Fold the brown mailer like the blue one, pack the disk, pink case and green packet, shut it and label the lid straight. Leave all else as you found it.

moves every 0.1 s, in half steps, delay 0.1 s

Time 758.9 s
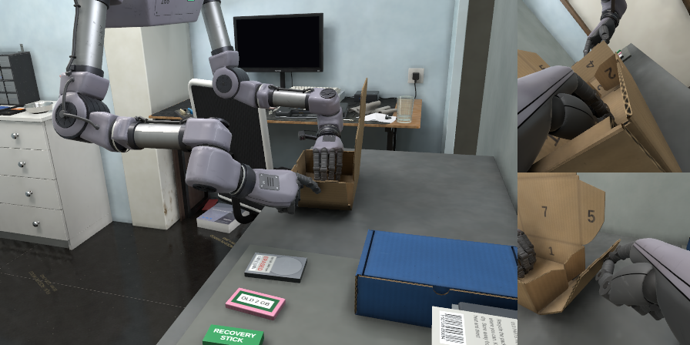C520 R516598472526577558596477486000t532578594i526610621m505540564r489537559l473536555e410550483 L541610527491588453518548586000t515449622i521444626m505450624r489449622l471448609e482554598

Rt499484516i500499502m500498512r500498505l500499501
Rt494453531i499495503m500510541r501499527l501495513
Rt487428527i500496502m500541556r499521555l499507540
Rt485432511m500564543r496556555l492541551
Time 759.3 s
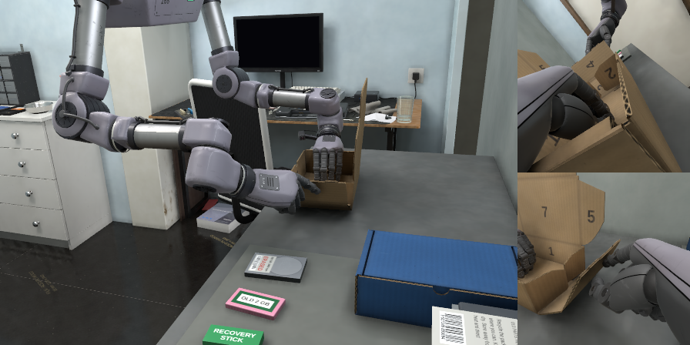C520 R516598472527577558596477486030t527534626i526607624m505551608r490537591l474532574e410550483 L541610527491588453518548586000t515449622i521444626m505450624r489449622l471448609e482554598

Rt489455498m500553518r495567531l486568531
Rt494479495i500499501m500527502l489552507
Rm500510499 Lt504478486i499518492m500508497
Ri500498501r499507498l498508497
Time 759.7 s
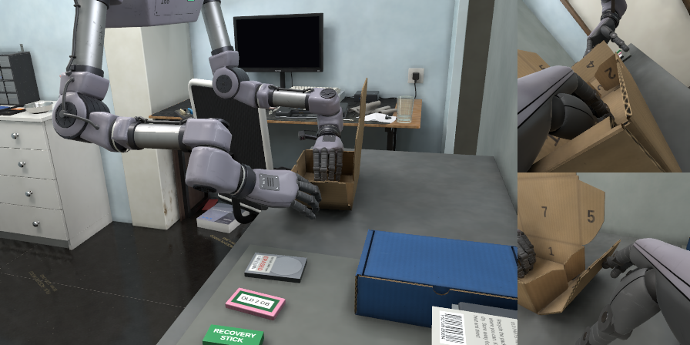C520 R517598472527577559596477486096t515489623i526605624m505604626r484603623l462596606e410550483 L541610527491588453518548586000t515449622i521443626m505450624r489449622l471448609e482554598

hold
Rl499504498
hold
Lt504477487
